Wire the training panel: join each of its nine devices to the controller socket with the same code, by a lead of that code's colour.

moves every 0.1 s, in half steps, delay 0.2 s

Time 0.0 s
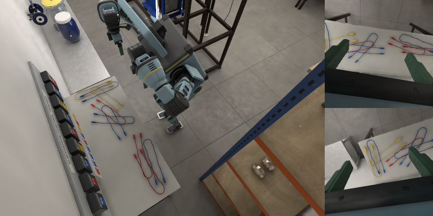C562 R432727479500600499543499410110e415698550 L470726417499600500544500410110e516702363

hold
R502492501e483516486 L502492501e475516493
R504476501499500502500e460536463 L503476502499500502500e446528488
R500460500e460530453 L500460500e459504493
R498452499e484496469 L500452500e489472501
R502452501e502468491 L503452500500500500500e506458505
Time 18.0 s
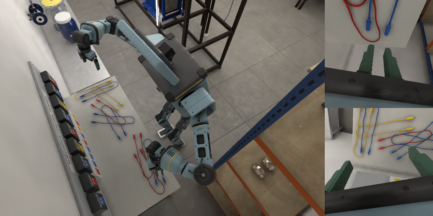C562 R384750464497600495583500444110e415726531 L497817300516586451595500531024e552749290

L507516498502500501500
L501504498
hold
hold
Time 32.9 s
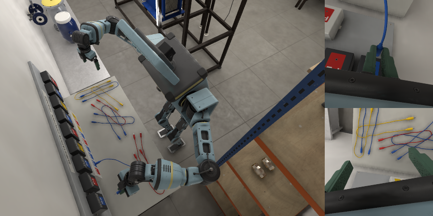C562 R384750464497600495583500444110e416726531 L446760272453584472551501414011e549729289

L486502492
hold
hold
hold
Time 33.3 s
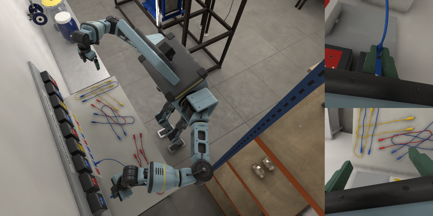C562 R384750464497600495583500444110e416726531 L440761268453584472551500414011e542729289

hold
L501502498
hold
hold
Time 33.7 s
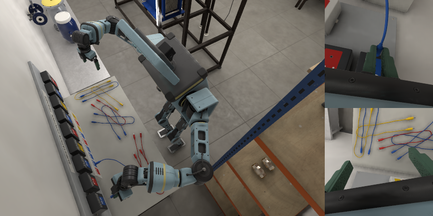C562 R384750464497600495583500444110e416726531 L440761268453584472552500414011e542729289

hold
L495492496502502497500
L489482494504502495500
L487480494502502494500
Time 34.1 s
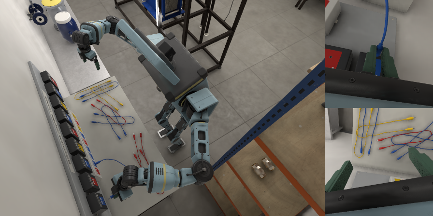C562 R384750464497600495583500444110e416726531 L441762268453584472552500414011e542729289

L487484494501500496500
L488490493501500498500
L488496493
L488500493
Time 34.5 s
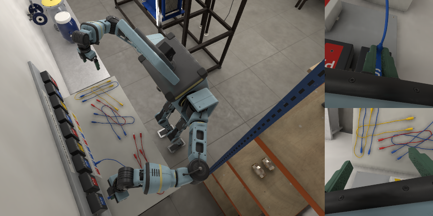C562 R384750464497600495583500444110e416726531 L438758267456586474551500414011e537727290

L486500492
L486500492
L486500492
L485500490
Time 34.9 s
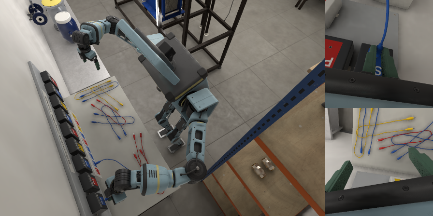C562 R384750464497600495583500444110e416726531 L435758265456586474551500414011e534727290

L483502489
L482502488
L480502487
L483502489
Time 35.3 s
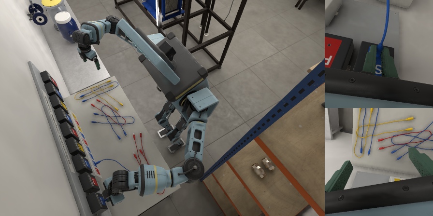C562 R384749464497600495583500444110e416726531 L433757264457586475551500414011e531727291

hold
hold
R498510486500500500460 L491502493
R504520470499498502460 L495502496496500505513
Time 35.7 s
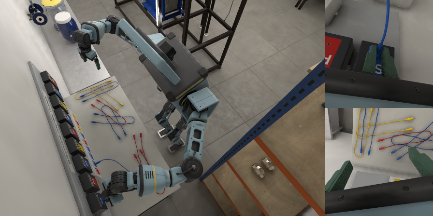C562 R385749464497600495583500444110e416726531 L433757264458587475551500414011e529727291

R513534449495490503460 L497502498
R522548431491480505460
R531560412487468507460 L506492502
R536568401485458506460 L511482506
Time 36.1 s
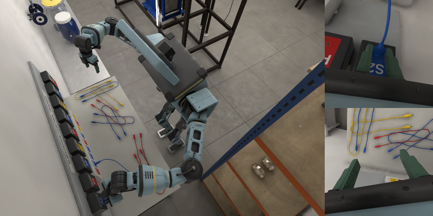C562 R386755457495600493585500448071e414726530 L432758263456586474550500414024e530727291

R536574396483454505460 L521470512e520486498
R538576395483454505471 L535464520e538482497
R539574393483454502500 L561462536
R541574394483454502500 L584464552502504497482
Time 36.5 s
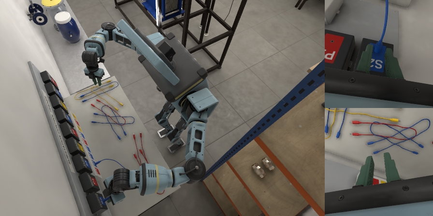C562 R393770435495598481597500476014e409731522 L436753265456586474551500414024e533726291

R539576396483456502500 L601480565507518488500
R540576399483456499500e479540430 L608494573510536477500
R537578399484454498500e482542427 L606504576510550467500
R537582399485454496500e487548420 L601508572511554460500
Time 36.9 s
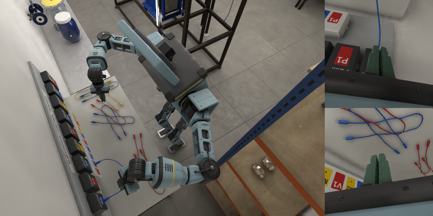C562 R402786413503595469600500509003e403739509 L454748277459589480543500410003e547724290

R537584402485454496500 L588512562511540457500
R537582405485456496500 L574510551507522462500
R537586409488456496500 L553510537505510471500
R533584414489458494521 L534504522505504481500
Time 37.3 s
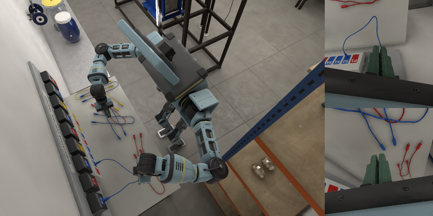C562 R410803391518591462591500542003e400749492 L475749291481598497513499401003e556724290

R526578429492470494500 L517502511503502490500
R518568445495484496500
R509548466497494500500e513522462
R505530481e506510479
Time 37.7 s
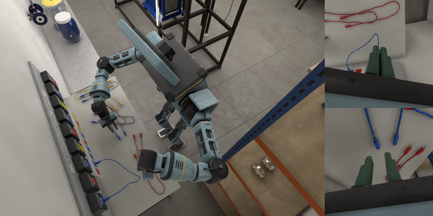C562 R417820375532587463577499564024e403762474 L481750295492600499510500400003e556724290

R501514493e503504492 Le502494501
R500506497e501502498
R498500499
hold
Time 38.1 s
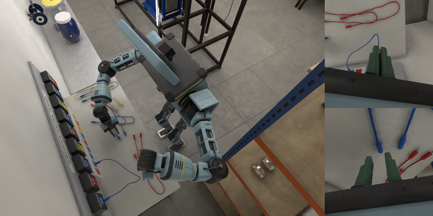C562 R418826371532587463576500565024e405765468 L481750295492600499510500400003e556724291

R500500500
R504508498
R507516495
R513526490
R514532488
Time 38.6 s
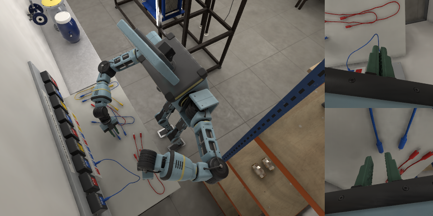C562 R418827371532587462576500565024e405766468 L481750296492600499510500400003e556724291

R515536491
R511534493
R505526497
R501518498
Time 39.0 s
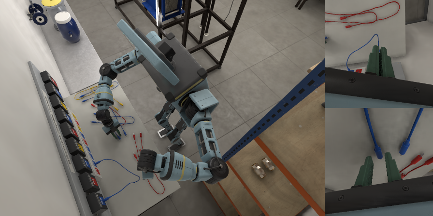C562 R421833369532587463576500565024e407769465 L481750295492600499510500400003e556724291

R500510500
hold
R500510500500502500476
hold
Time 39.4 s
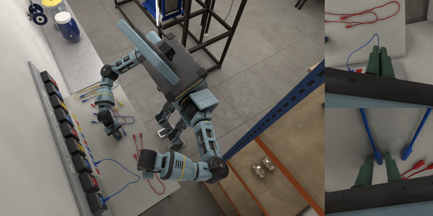C562 R422836368532587462576500565024e408771464 L481750296492600499510500400003e556724291

hold
hold
hold
hold
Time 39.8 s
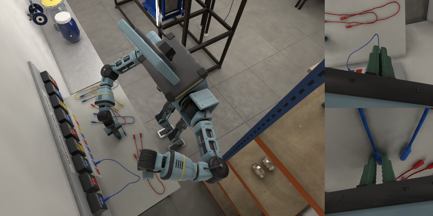C562 R422836368532587462577500564012e408771465 L481750296492600499510500400003e556724291

R497494498
R496474499
R493436505500502500500e482464513
R491408518500506500500e475448529
R480390535500512500500e470442550
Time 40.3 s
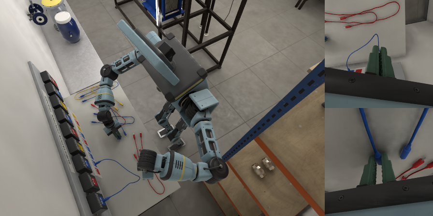C562 R422834368532587462577500564011e407770465 L481751295492600499510500400003e556724291

R471386553500516500500e472442570
R461392571500518500500e478444585
R457396580498520499500e488446593
R459396577498520496500e493448589
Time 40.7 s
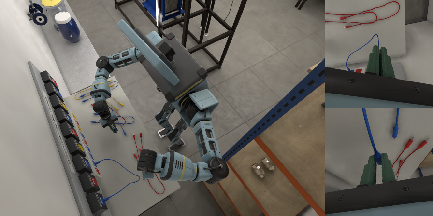C562 R419815374529587460581501559011e401759475 L481751295492600499510500400003e556724291

R461388569497518498500e499448578
R466378555495518496500e503448567
R474372543492518497500e506448553
R481374531492518497500e504452537
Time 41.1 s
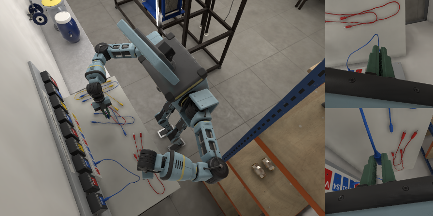C562 R409789392523586454589501545011e400747494 L481751296492600499510500400003e556724291

R487380520491518495500e504456524
R491390511491516495500e503460515
R493400505491514498500e502464507
R496412502492512497500e502468501
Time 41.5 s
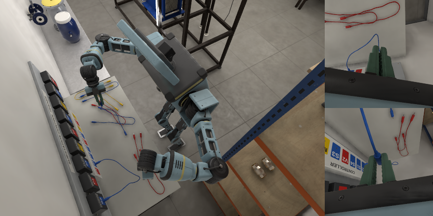C562 R405763399518583446595500533011e401737503 L481751296492600499510500400003e556724291

R496410499491512498500e502462497
R497410498491512498500
R498410496491512498500
R498408496490512497500
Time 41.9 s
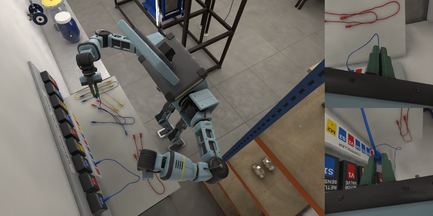C562 R403742400514579440597501523011e402729504 L481750295492600499510500400003e556724291

R498408496488512498500
R497410498488512498500
R498408499488512498500e506458492
R497408498488514498500
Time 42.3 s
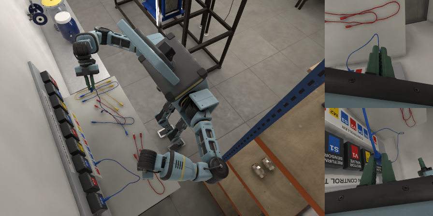C562 R403722399509574433599500514011e402722502 L481750295492600499510500400003e556724291

R498408496487514500500
R498410496487512500500
R497408498487512500500
R496408499487512500500e513454487
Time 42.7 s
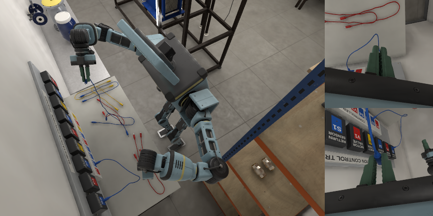C562 R403703399503568426600500504011e403714500 L481750296492600499510500400003e556724291

R497408498486514502500
R497408498486514502500
R497408498486512502500
R496408499484512500500
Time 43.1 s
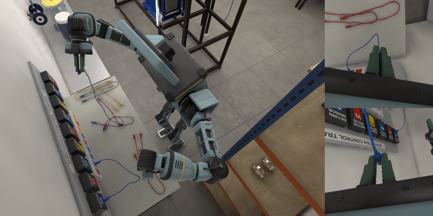C562 R402683398496560420600500495011e406705497 L481751295492600499510500400003e556724291

R496406499483512502500e520456485
R497406498485514503500e524454486
R498408499485514503500e525452481
R498408499485512503500e526456480
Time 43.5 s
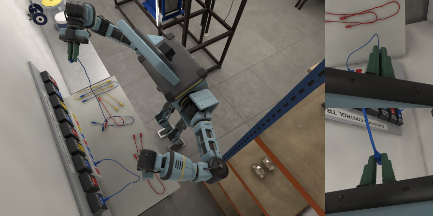C562 R402666398489553416599500487011e409696493 L481750295492600499510500400003e556724291

R496406499485510503500e529456477
R496406499485508503500e531456474
R498406499483504505500
R498406499483502505500
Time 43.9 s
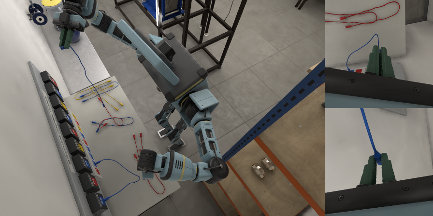C562 R401646398480543412598500478011e415686488 L481751295492600499510500400003e556724291

R500410497483502505500
R502426494486502504500
R504448488490500503500
R511486473497500500500
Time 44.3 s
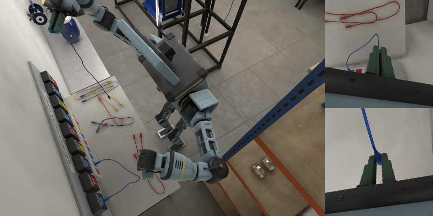C562 R401623397477531408597500476011e422676481 L481750296492600499510500400003e556724291

R519526457506500499500
R524568445512500497500e480520497
R526598441519500495500e470532502
R526624444523500493500e463536501
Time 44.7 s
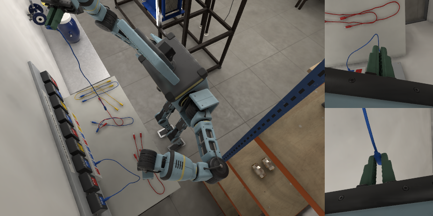C562 R403618393476528407597500475011e426673475 L481750296492600499510500400003e556724291

R531636445526498493500e466538498
R529644444526498493500e468538492
R528642443525500494500e472536483
R529626444522500495500e481528475
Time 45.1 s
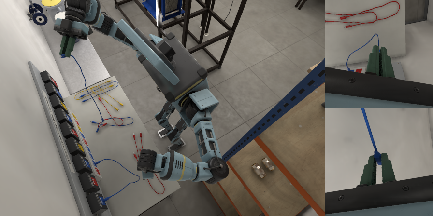C562 R408640381477541412597500475011e418681476 L481750295492600499510500400003e556724291

R528610446519498495500e488524467
R528580446514498496500e495514461
R528554446507500498500e504504457
R523532455504500498500
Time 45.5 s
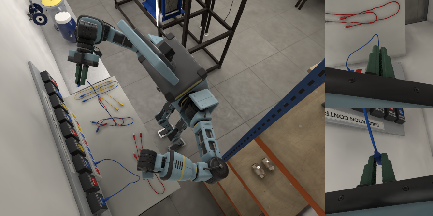C562 R415671367480558421597501476011e414687471 L481751295492600499510500400003e556724291

R515520468503500500500
R507508485
R501508496
R499506502
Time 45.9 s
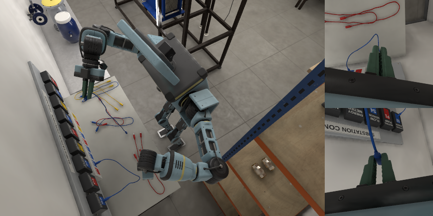C562 R419680358481562424597500476011e415688463 L481751295492600499510500400003e556724291

hold
hold
hold
R503500500501500498500
